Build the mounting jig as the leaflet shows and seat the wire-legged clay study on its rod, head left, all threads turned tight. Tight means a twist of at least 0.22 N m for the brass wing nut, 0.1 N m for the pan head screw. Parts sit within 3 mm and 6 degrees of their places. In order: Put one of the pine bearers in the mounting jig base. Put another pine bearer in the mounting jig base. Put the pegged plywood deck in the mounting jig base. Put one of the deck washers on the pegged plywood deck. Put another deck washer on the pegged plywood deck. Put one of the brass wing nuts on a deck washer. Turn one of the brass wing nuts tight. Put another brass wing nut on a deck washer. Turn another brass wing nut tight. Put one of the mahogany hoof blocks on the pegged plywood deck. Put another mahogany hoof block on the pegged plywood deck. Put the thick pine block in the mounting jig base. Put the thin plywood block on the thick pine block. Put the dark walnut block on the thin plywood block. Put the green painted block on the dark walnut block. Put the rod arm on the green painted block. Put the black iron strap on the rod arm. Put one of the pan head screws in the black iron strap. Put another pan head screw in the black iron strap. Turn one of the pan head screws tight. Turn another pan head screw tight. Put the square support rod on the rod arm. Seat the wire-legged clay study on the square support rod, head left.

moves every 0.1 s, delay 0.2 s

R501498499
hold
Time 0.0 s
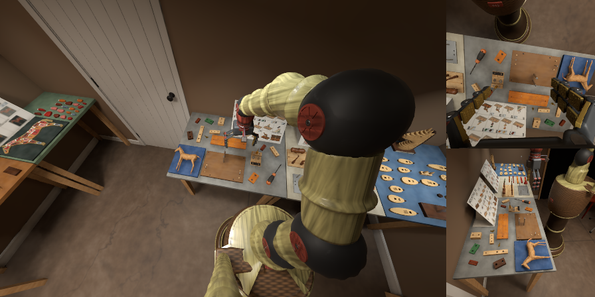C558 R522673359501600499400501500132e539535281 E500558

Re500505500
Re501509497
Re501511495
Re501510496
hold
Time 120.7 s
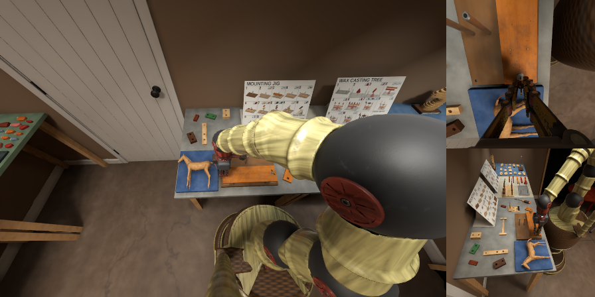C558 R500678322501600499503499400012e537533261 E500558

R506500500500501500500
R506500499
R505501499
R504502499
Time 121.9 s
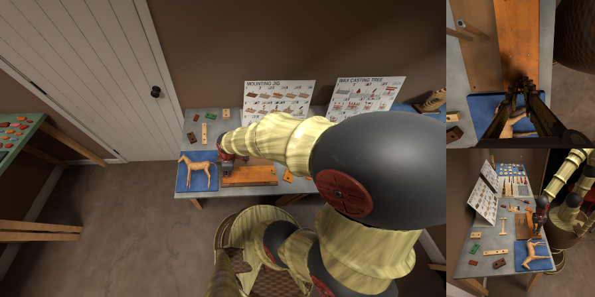C558 R503682322500600499502499400012e537533263 E500558

R502499498500517500500
R502500498500533500500
R501501498500543499500
R501501498500545499500
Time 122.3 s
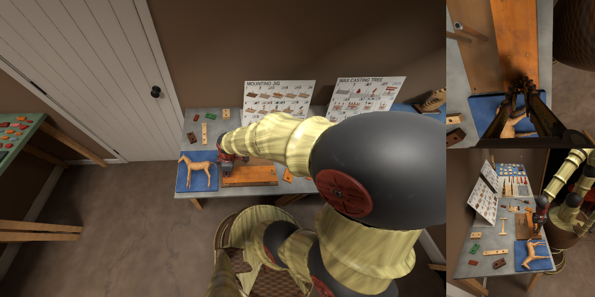C558 R504682322500600499487499401012e537533263 E500558

R501500499500545500500
R501500499500544500500
R501500499500544500500
R501500499500545500500
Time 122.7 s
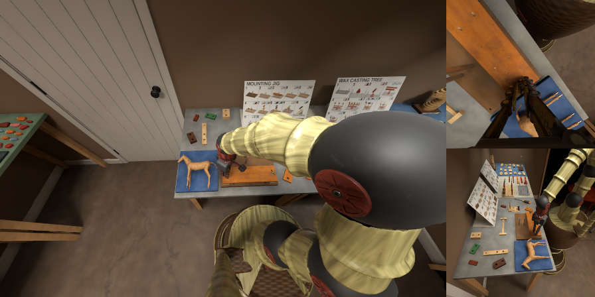C558 R503682322501600499431500428012e537533263 E500558

R501500499500545500500
R501500499500545500500
R501500499500545500500
R501500499500545500500
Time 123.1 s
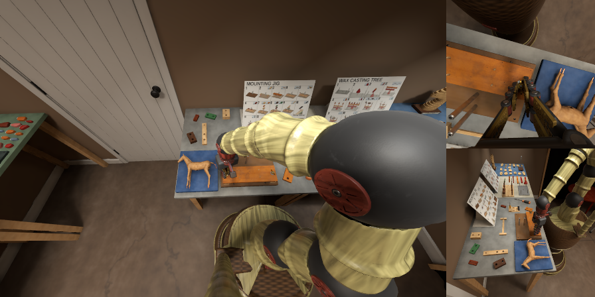C558 R503682322501600499402501482012e537533264 E500558

R501499499500544500500
R501499499500544500500
R501500499500545500500
R501500500500545500500
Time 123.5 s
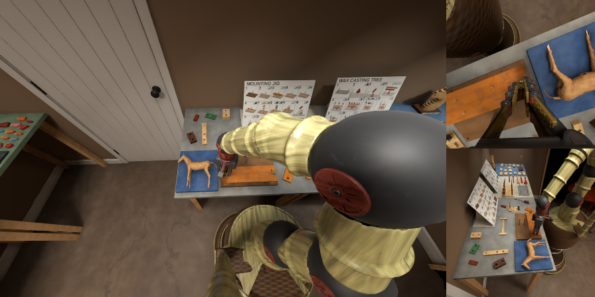C558 R503682322501600499410501544012e537533263 E500558

R501500500500544499500
R501500500500544499500
R501500500501544500500
R501500500501544500500
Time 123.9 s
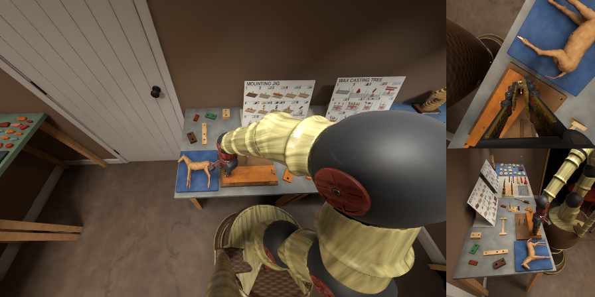C558 R504682322501600498461502592012e537533264 E500558

R501499500500544500500
R501500500500544499500
R501500500500544499500
R501500500501544499500
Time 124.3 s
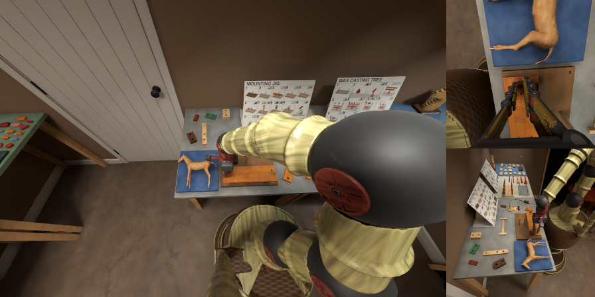C558 R503682322500600498523502597012e537533264 E500558

R502499500501541500500
R502499500501526500500
R502499500500511500500
hold
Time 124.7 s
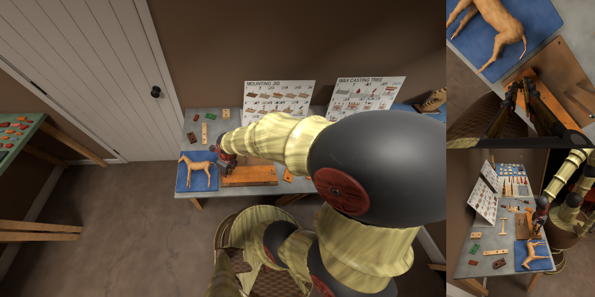C558 R503682322500600499569501572012e537533264 E500558

hold
R501498499500500500500
hold
hold
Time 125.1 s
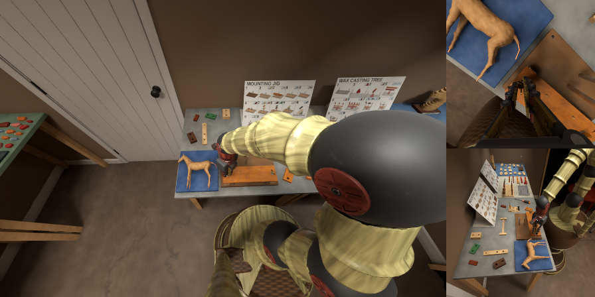C558 R503682322500600498571501570012e537533264 E500558

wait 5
R501498499500500500534
R501499499500498500500
R502499499501495500500
R502499499501490500500
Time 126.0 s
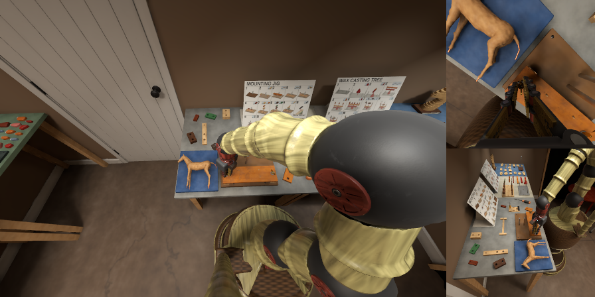C558 R503682322500600498570501571012e537533263 E500558

R501499499500486500500
R500499500500480500500
R500499500500473500500
R501498499500460500500
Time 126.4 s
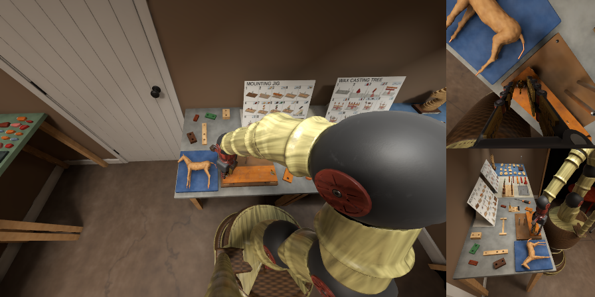C558 R503683322501600499555501584040e537533264 E500558

R501498499500449501500
R501498499500444501500
R501498499500443501500
R501498499500442500500
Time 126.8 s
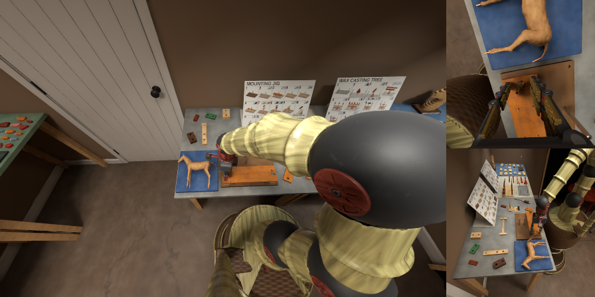C558 R503682322500600499491501600046e537533263 E500558

R501499499500442500500
R501499499500443500500
R501498499500443501500
R501498499500443501500
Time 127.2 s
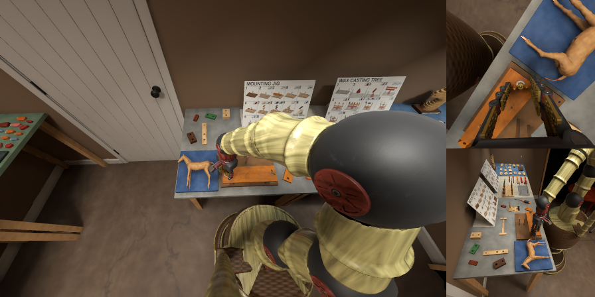C558 R503683322501600499421502561046e537534264 E500558

R502498499500443501500
R501499499500442500500
R501499499500442500500
R501499499500443500500
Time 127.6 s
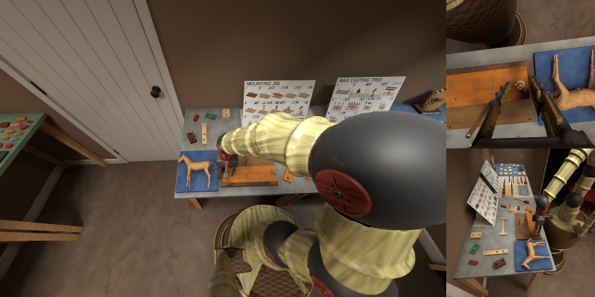C558 R503682322500600499401500483046e537533263 E500558

R501498500500443501500
R501498499500442501500
R501498499501442501500
R501498499501443500500
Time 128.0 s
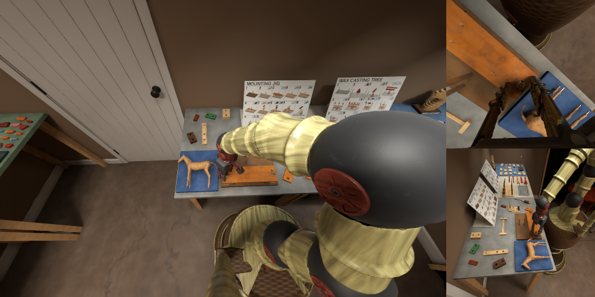C558 R503682322500600498455499411046e537534263 E500558

R501498499500443500500
R501499499500443500500
R501499499500443501500
R501498499500442501500
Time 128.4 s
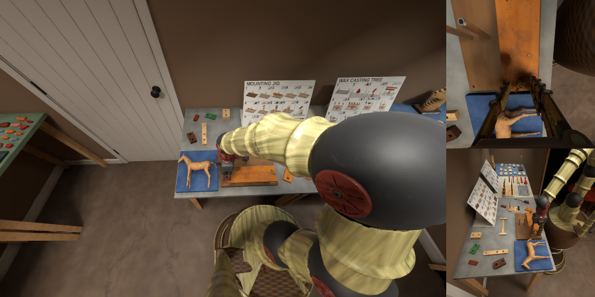C558 R503682322501600499525498403046e537534263 E500558

R501498499500442501500
R501498499500443500500
R501498499501443500461
R501498499501442501500
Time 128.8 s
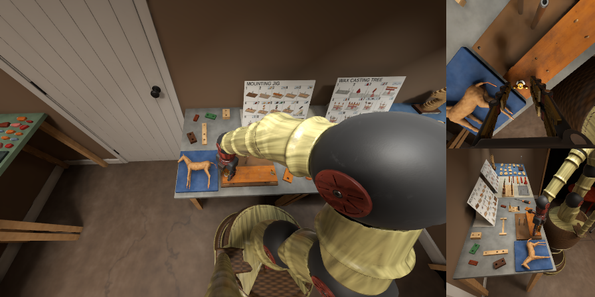C558 R503682322501600498588499453046e537534263 E500558

R501499499500446501500
R501499499500466500500
R501499499500487500500
hold
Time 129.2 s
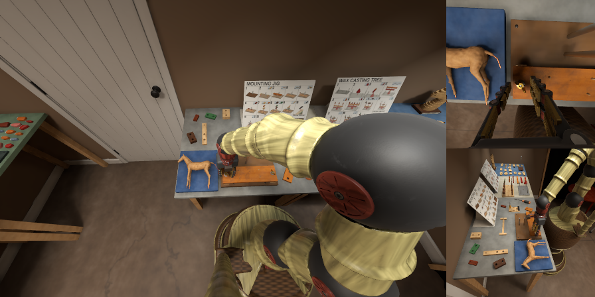C558 R503682322501600499597500523037e537534263 E500558

R501498499
hold
hold
hold
